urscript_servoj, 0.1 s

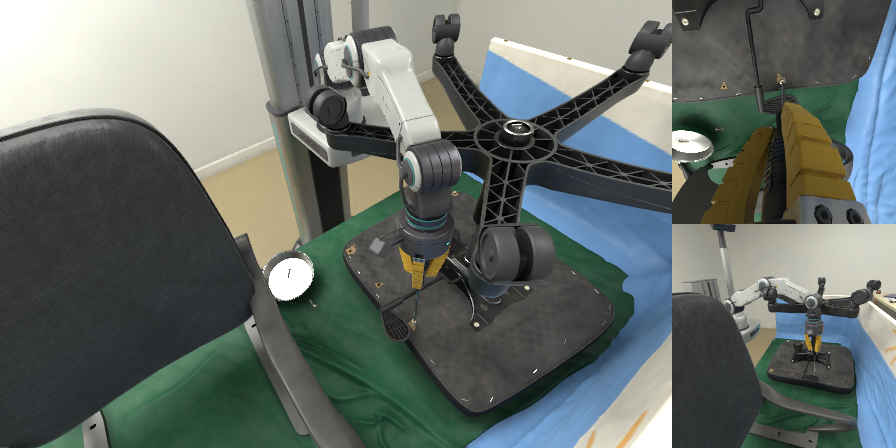R joints 20 60 49 66 -117, 613 -205 1011, 7 -3 -100, 99 11 7, 16. Torso joints 574. Camera 837 -494 1549, -59 33 -74, 56 82 -9
servoj([0.3553, 1.0477, 0.8615, 1.1535, -2.0360])
rq_move(215)
set_torso([0.574])

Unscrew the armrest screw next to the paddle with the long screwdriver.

servoj([0.3555, 1.0429, 0.8700, 1.1494, -1.5636])
rq_move(244)
